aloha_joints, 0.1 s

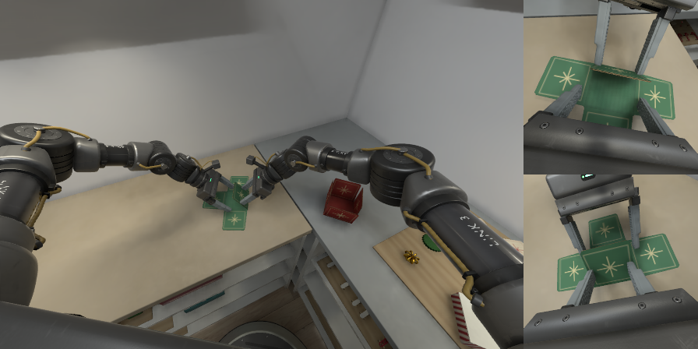R joints 79 -1 -106 60 -36 21 -118, 567 139 839, -9 66 -75, 99 13 -1, 58. L joints 83 42 -118 88 -22 21 -122, 562 199 817, 8 -67 -74, -99 -12 0, 99. Torso joints 726. Base. Camera 129 12 1422, 68 10 -73, 14 -99 0
[1.457, 0.740, -2.066, 1.534, -0.386, 0.367, -2.124, 0.90, 1.385, -0.024, -1.846, 1.048, -0.624, 0.368, -2.061, 0.53, 0.726, 0.000, 0.000, 0.000]

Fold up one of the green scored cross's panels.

[1.454, 0.737, -2.068, 1.530, -0.387, 0.364, -2.125, 0.90, 1.401, 0.048, -1.842, 1.111, -0.631, 0.377, -2.071, 0.53, 0.725, 0.000, 0.000, 0.000]
